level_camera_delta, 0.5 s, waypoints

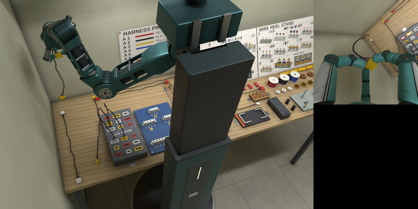R -391 692 888, -26 91 32, 56 41 -72, 23, tips 0 -10 129, 21 12 138, -22 12 138. Base. Camera 1924, 1 75 67, 100 -2 0

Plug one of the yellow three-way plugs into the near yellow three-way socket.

R504518500500503500485t500501499i478487483m522487483 B500500500
